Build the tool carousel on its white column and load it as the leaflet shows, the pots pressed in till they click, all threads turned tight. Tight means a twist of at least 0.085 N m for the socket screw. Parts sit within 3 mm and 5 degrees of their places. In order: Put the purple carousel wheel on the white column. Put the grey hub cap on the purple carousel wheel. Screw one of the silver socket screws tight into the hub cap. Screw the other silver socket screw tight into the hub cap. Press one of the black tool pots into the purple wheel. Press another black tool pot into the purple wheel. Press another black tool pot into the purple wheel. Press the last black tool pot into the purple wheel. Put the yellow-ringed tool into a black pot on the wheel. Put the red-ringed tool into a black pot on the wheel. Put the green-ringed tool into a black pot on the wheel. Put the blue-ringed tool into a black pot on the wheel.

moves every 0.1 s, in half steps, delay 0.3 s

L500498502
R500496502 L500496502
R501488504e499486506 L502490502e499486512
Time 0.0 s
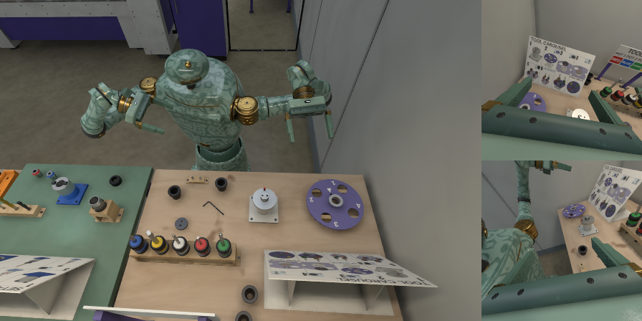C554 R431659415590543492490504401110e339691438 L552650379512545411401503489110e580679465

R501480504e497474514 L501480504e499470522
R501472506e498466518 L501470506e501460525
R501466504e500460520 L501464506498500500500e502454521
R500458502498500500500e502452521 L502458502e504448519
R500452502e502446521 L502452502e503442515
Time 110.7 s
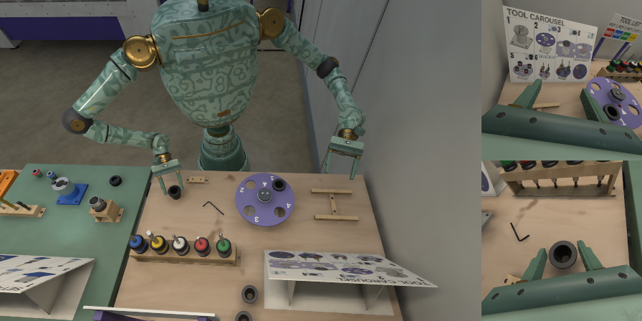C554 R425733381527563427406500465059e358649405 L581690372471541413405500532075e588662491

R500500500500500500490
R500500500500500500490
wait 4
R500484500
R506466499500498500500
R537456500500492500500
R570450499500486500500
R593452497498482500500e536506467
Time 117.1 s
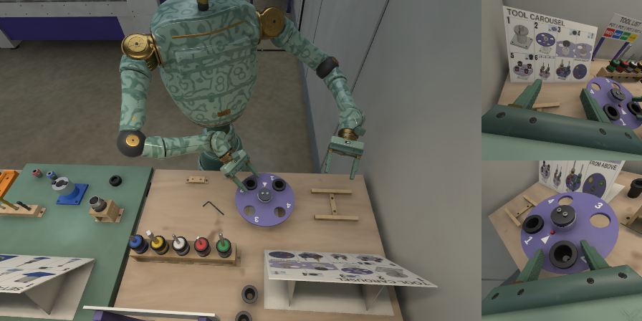C554 R508714379562563453439500421070e409654383 L581690372471541413405500532075e588661491

R450448504502510500503 L418492499500512500500
R431444489504518501500 L398490499500516500500
R416452472507528504500 L390488499500518500500
R409458458509534504500 L388488498500518500500
R408460454509534504500 L390488497500518500500
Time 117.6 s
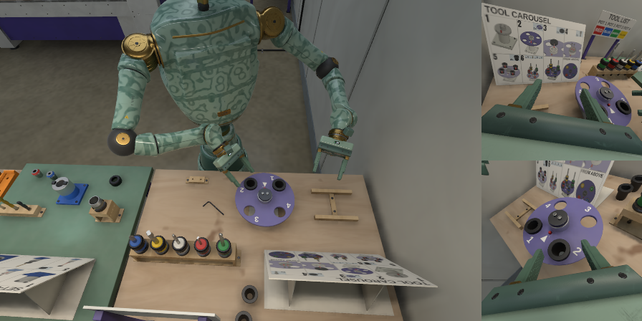C554 R499705380559564450435500424073e403651382 L567689372465541416408500539075e587662491

R405462455507536504500 L390490499500518500500
R405462455507536504500e439460509 L390490499500518500500
R405460455509536504500e440456512 L392488499500518500500
R405460455509536504500e439458518 L394488500500518500500
R405462457509536504500e442456520 L412490500500514500500
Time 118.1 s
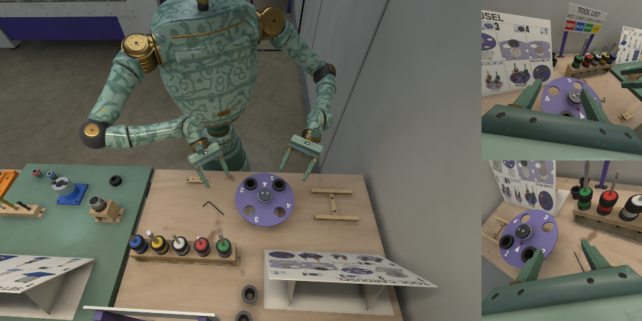C554 R474694369540570440415504447073e385643384 L537686371451541423416500554075e584665484

R405462457509534504500 L438494501500510500500
R407460457507534504500 L467496501500506500500
R406462459509536506500 L487498501
R406462459509536506500 L498498502
R407460457509536504500
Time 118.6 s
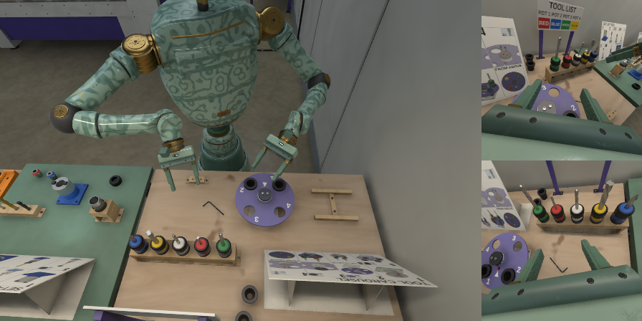C554 R446682356516576437402505481073e365629391 L513684371441541430423500564075e577669474

R406460459509536504500
R408462462507534504500
R423468467507528504500
R448478477505520503500
R472488488502512502500
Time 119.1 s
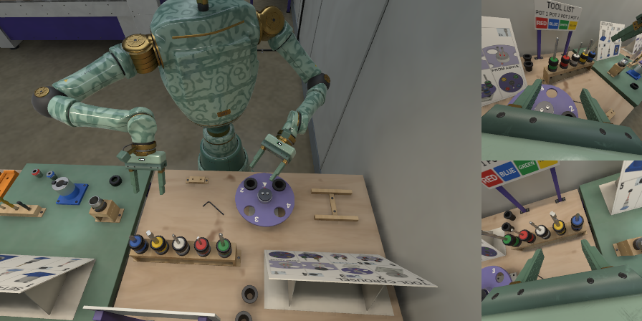C554 R420671345494582443401502514073e355622399 L513683371441541430424500564075e577669474

R489494496
hold
hold
hold
hold
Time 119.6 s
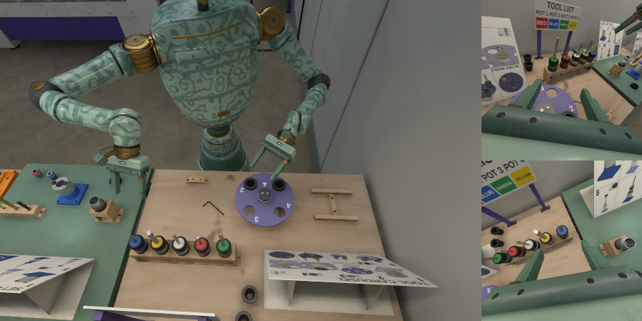C554 R413668342487583446403500524073e353620401 L513683371441541430424500564075e577669474

R500500500
L502500500
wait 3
B501500503
B505499510
B509499520
B514499530
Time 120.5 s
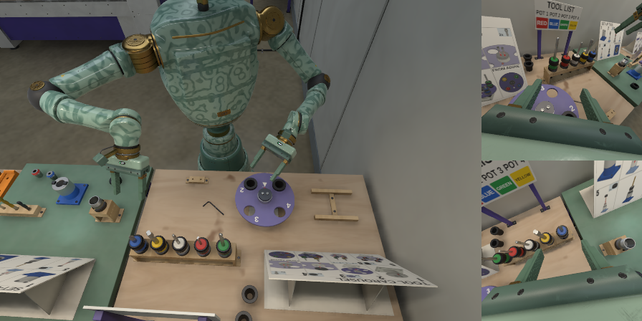C554 R413668342487583445403500523073e353620400 L513683371441541430423500564075e577669474

B519498539
B522497547
B525497553
R500500500 B527497557
B528497559
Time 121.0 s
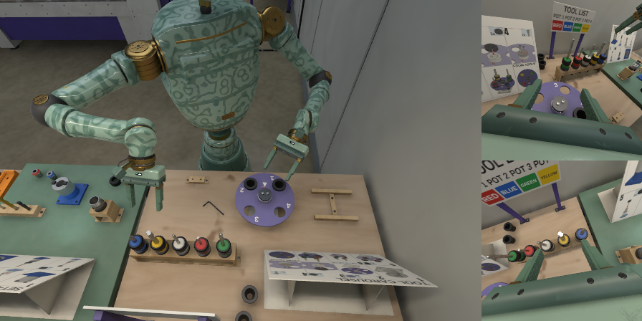C554 R434668328494583444401500511073e368620379 L530683370451541423416500554075e581669481

B528498560
B527498557
B525497553
B522497547
B519498541
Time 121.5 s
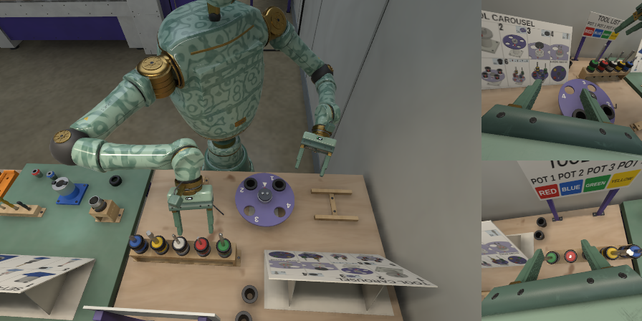C554 R475668311507583444401500489073e399620346 L560684373469541414406500534075e584669493

B514499531
B510499521
B505499510
hold
hold
